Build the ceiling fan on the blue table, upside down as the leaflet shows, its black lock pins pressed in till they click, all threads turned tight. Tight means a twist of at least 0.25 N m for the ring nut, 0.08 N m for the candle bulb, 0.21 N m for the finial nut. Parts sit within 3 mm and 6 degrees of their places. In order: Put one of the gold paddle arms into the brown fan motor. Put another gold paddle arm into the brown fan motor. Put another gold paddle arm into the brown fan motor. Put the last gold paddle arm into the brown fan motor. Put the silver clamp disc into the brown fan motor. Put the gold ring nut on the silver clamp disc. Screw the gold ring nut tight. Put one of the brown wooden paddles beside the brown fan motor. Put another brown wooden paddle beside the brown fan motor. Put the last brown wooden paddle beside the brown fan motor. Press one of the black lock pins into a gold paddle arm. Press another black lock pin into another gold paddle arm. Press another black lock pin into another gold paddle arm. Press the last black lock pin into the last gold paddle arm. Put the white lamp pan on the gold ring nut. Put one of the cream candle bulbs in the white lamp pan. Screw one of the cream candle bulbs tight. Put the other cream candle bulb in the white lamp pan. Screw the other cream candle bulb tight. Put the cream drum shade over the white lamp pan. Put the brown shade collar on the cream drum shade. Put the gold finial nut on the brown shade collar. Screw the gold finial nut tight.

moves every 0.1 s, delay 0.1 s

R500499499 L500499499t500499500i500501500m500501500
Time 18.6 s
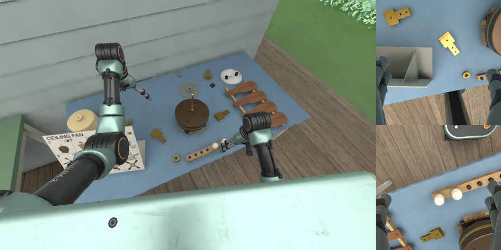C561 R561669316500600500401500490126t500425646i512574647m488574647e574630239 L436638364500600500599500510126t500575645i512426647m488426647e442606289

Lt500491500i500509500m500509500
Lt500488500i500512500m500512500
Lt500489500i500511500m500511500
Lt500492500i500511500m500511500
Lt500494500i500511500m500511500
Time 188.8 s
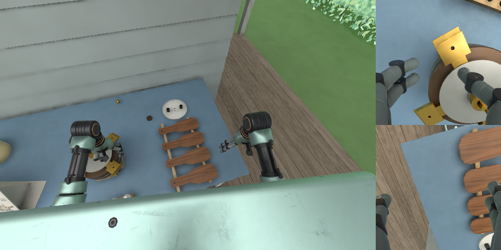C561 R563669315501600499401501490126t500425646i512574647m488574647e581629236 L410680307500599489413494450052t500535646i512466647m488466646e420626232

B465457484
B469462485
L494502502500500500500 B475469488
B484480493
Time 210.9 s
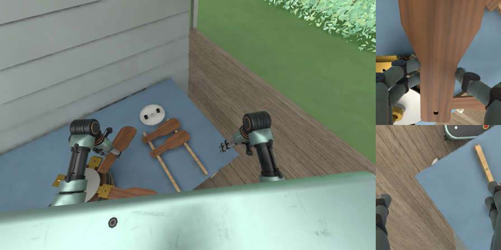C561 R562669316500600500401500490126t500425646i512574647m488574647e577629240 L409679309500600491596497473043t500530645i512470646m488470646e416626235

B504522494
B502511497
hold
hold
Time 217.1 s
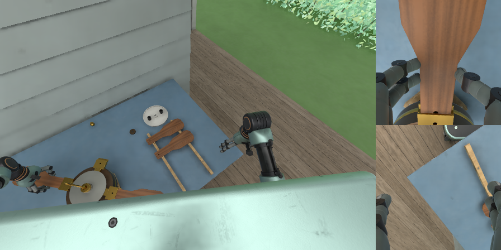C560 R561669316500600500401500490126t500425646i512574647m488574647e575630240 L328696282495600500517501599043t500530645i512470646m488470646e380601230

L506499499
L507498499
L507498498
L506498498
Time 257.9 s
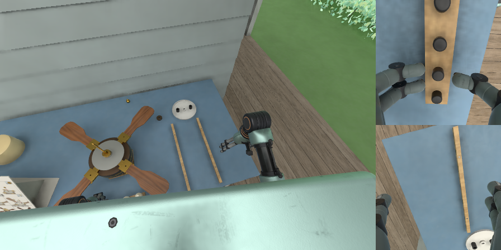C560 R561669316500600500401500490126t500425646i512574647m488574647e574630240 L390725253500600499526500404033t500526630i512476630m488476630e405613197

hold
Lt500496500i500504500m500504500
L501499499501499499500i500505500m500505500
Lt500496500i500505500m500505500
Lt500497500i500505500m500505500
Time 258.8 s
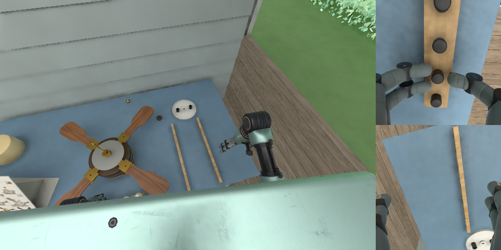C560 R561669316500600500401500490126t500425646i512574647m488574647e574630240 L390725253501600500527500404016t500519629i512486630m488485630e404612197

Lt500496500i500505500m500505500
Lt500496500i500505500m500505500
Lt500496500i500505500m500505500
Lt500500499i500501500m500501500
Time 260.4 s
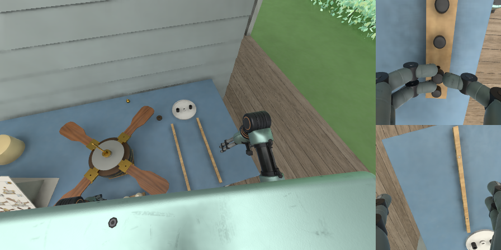C560 R561669316500600500401500490126t500425646i512574647m488574647e574630240 L390718253500600500527500404006t500514629i512491631m488491631e399607193

L505465505496505501500
L511461513492509501500
L518459521488512500500
L525460531490513499500
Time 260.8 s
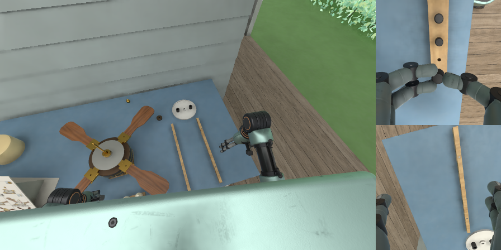C560 R561669316500600500401500490126t500425646i512574647m488574647e575630241 L394701258499599489515489402006t500514629i512491631m488491631e394604196

L530462538494511497500
L530467542499508496500
L530470546502506495500
L526474549504504495500
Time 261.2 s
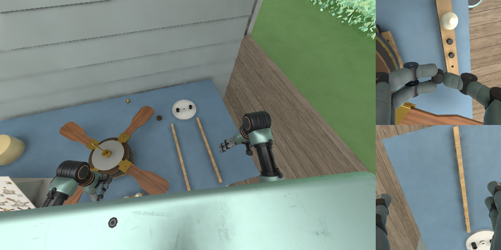C560 R561669316500600500401500490126t500425646i512574647m488574647e574630240 L407687276502599486501486401006t500514629i512491631m488491631e401615206

L522478552506502496500
L518482555507500496500
L513487556508498497500
L508492559508497499500
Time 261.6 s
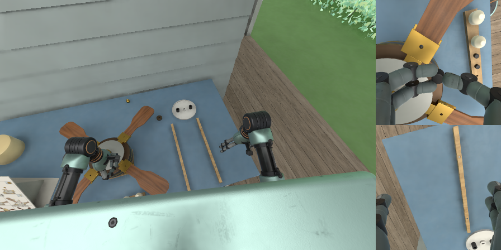C560 R561669316500600500401500490126t500425646i512574647m488574647e574630240 L415679300508600496500496400006t500514629i512491631m488491631e411624223

L504497558507495500500
L498504560506493501500
L492511557504492503500
L488517551503492505500
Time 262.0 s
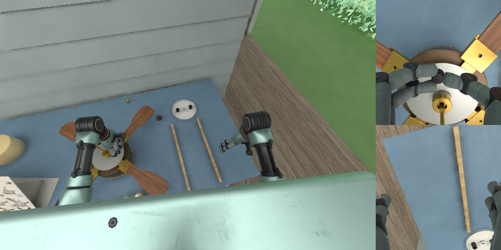C561 R561669316500600500401500490126t500425646i512574647m488574647e574630240 L414681326507600504509503400006t500514629i512491631m488491631e420627245

L486520545503492506500
L487517533502494505500
L491511521502496504500
L495505509
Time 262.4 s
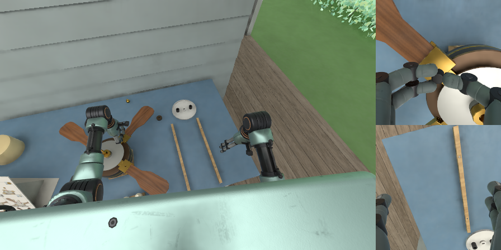C561 R561669316500600500401500490126t500425646i512574647m488574647e574630239 L409688342500600506518506402006t500514629i512491631m488491631e423623259

hold
hold
hold
L500500499
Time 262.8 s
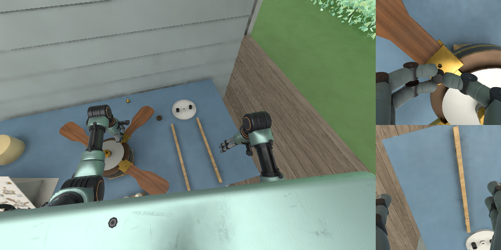C561 R561669316500600500401500490126t500425646i512574647m488574647e574630240 L409688343499600507518507402006t500514629i512491631m488491631e423623260

hold
L500501499t500490495i500510494m500511493
L499502499t500484490i500515490m500515489
L499504498t500482488i500517489m500517488
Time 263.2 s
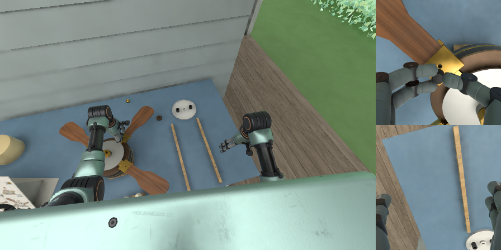C561 R561669316500600500401500490126t500425646i512574647m488574647e574630240 L408689342499600507518507402006t500513629i512491631m488491631e423623260

L499504498m500518488
L499505499
L500505499i500517488
L500504499
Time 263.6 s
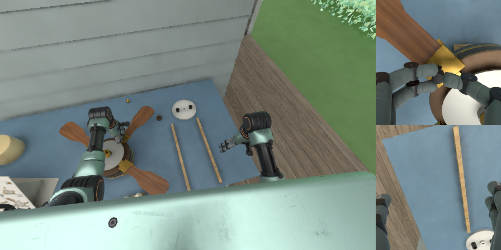C561 R561669316500600500401500490126t500425646i512574647m488574647e574630240 L408692342499600507518507402005t500513629i512491631m488491631e423623260

L500503499
L500502499
L501502499
L500502499
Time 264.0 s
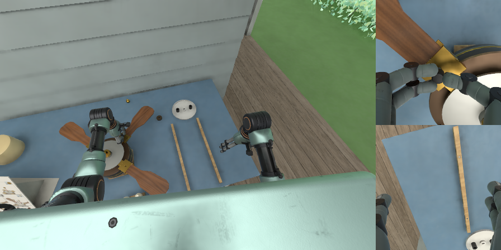C561 R561669316500600500401500490126t500425646i512574647m488574647e574630240 L408693342499600507518508402005t500513629i512491631m488491631e424623261

L500503499t500484490i500515490m500515489
L500503499t500482489i500516489m500517488
L500504499t500482488i500517488
L500505499
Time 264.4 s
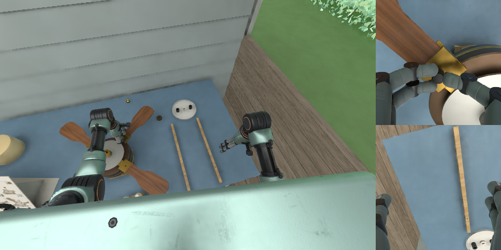C560 R561669316500600500401500490126t500425646i512574647m488574647e574630240 L408694343499600508518508402005t500513629i512491631m488491631e424623261

L500504499
L500499499
hold
hold
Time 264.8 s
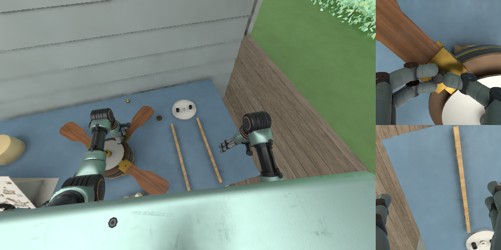C561 R561669316500600500401500490126t500425646i512574647m488574647e574630240 L408694342499600507518507402005t500514629i512491631m488491631e424623261

hold
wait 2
L500500499
L500503499
L500506499
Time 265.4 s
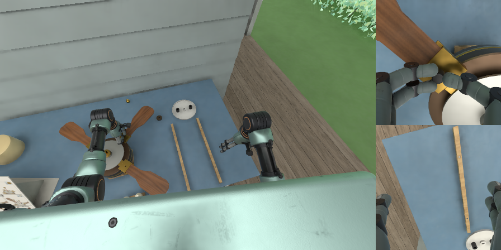C560 R561669316500600500401500490126t500425646i512574647m488574647e574630240 L408695343499600507518508402005t500514629i512491631m488491631e424623261

L500508499
L500508499
L500509499500500500500
L500508499
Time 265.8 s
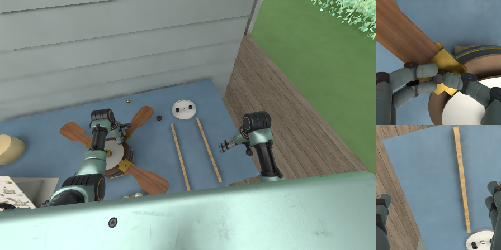C560 R561669316500600500401500490126t500425646i512574647m488574647e574630241 L408696343498600508518508402005t500514629i512491631m488491631e424623262

L500507499
L500509499
hold
L500510499t500481487i500516490m500516490
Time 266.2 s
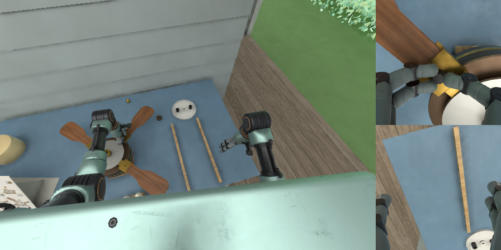C560 R561669317500600500401500490126t500425646i512574647m488574647e573630241 L407696344498600508518508402006t500514629i512492630m488491631e423623263

hold
hold
L500510498
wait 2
L499503500t500489494i500510495m500510495
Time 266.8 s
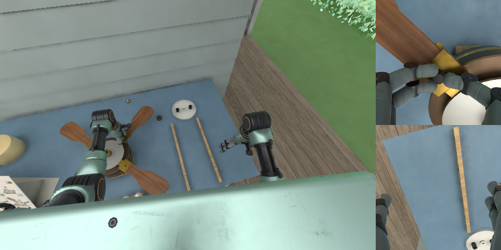C560 R561669317500600500401500490126t500425646i512574647m488574647e574630241 L407696344498600508518509402006t500514629i512492630m488491630e423623263

L500505499t500499500i500501500m500501500
L500504499t500502500i500499500m500499500
L500502498t500502500i500497500m500497500
L500500498t500504500i500495501m500495501
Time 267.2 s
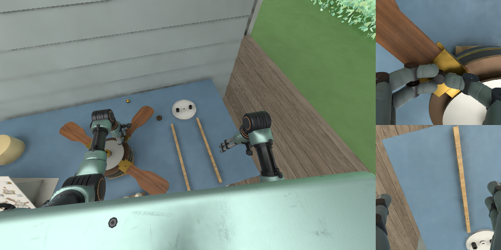C560 R561669316500600500401500490126t500425646i512574647m488574647e574630240 L408696343498600508518508402008t500516629i512491630m488491630e424623262

L500495498t500507501i500490500m500490500
L500485497t500513502i500486500m500486500
L501474494500501500500t500507501i500489500m500489500
L505467486502505499500t500502500
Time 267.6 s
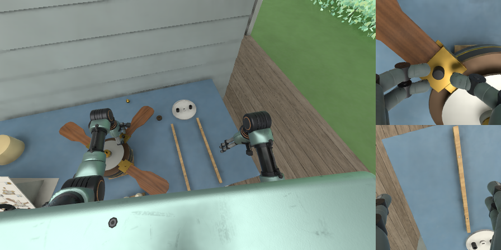C561 R561669316500600500401500490126t500425646i512574647m488574647e574630239 L408690341498600508518508402031t500526630i512478630m488478631e423624259

L508467476503510498500m500498500
L510473461502516496500
L511483450501520495500
L509495444499522496500
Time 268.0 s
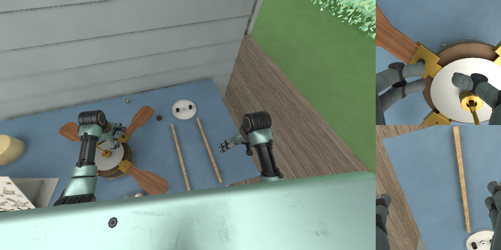C561 R561669316500600500401500490126t500425646i512574647m488574647e574630240 L412679327505599511497511401032t500525630i512476631m488476631e417626241

L505503441496521497500
L499507442494520499500
L495510441494519499500
L491512443494518500500
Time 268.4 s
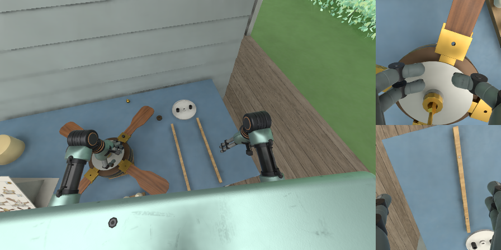C560 R561669316500600500401500490126t500425646i512574647m488574647e574630240 L413682302509600502467505406032t500525630i512476631m488476631e408623221

L487514443493517500500
L483517447494513500500
L480521448495510500500
L478525452496507501500
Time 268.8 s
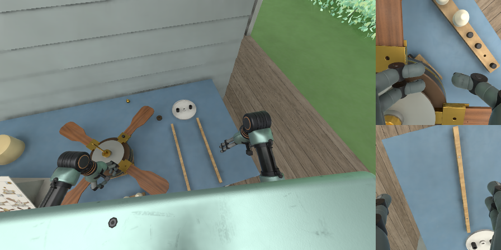C560 R561669316500600500401500490126t500425646i512574647m488574647e574630240 L405690278508599492448497415032t500525630i512476631m488476631e398612206

L475528455497504501500
L472529459500500501500
L468531460502497502500
L467529466504496504500
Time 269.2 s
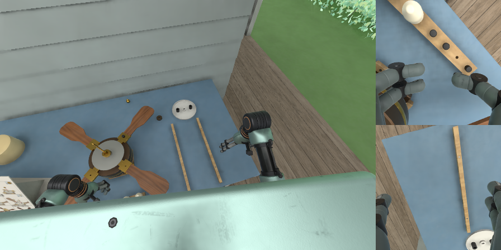C560 R561669316500600500401500490126t500425646i512574647m488574647e574630240 L393703260506599491447495415032t500525630i512476631m488476631e391603198

L468525471506497505500
L473518478506497504500
L481512485504498503500
L490506492502499502500
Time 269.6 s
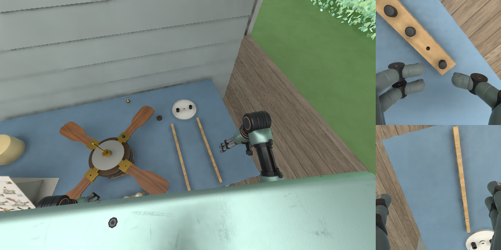C560 R561669316500600500401500490126t500425646i512574647m488574647e575630241 L381712250501600498451499413032t500525630i512476631m488476631e390599194

hold
hold
hold
hold
L501513501501500500500
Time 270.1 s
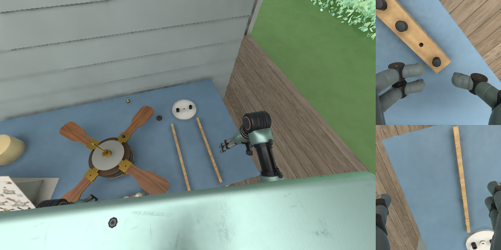C560 R561669316500600500401500490126t500425646i512574647m488574647e574630240 L380712249500600499451499413032t500525630i512476631m488476631e390599194

L501527502502500500500
L501530502
L501524500
L501514500
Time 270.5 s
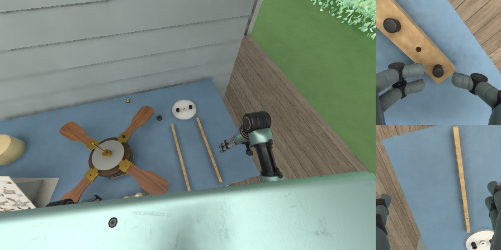C560 R561669316500600500401500490126t500425646i512574647m488574647e574630240 L380724250501600500451501413032t500525630i512476631m488476631e398609198

hold
hold
hold
Lt500495500i500504500m500504500
L500498498500501501500t500494500i500505500m500505500
